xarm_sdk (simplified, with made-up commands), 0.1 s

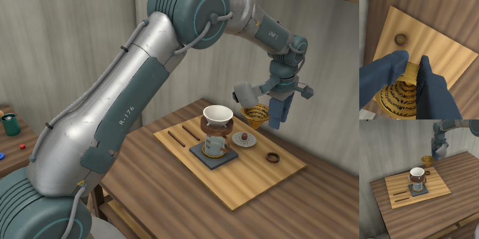R 717 -27 222, 12 0 -99, -99 -3 -12, 18. Base. Camera -36 -382 757, 58 59 -56, 72 -69 2
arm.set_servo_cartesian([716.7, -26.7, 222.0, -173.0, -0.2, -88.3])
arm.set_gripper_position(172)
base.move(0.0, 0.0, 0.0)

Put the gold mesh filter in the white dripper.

arm.set_servo_cartesian([714.6, -19.8, 230.4, -173.1, -0.2, -87.3])
arm.set_gripper_position(0)
base.move(-0.1, 0.0, 0.0)
